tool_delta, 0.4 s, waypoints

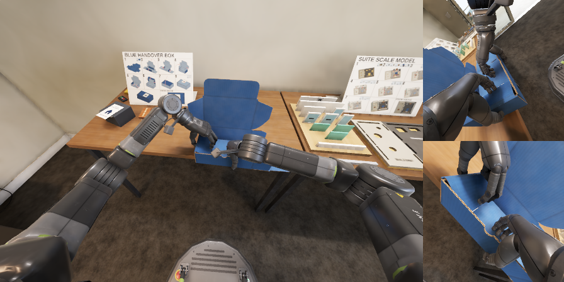R 85 509 348, 0 100 -3, -13 3 99, 54, tips 15 13 124, 20 86 125, 4 79 125, -12 74 122, -28 75 109. L -39 471 402, 3 100 1, -100 3 8, 52, tips 16 -14 124, 23 -82 126, 6 -80 125, -10 -40 62, -22 -40 56. Base. Head 4 43. Camera 1327, 0 74 67, 100 1 0

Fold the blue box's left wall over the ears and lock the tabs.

R499495512505499500496t500500500i500491500m500501500r500500500l500500500 L499505507482501502488t500492499i500504499m500504500r500500500l500500500 B500500500
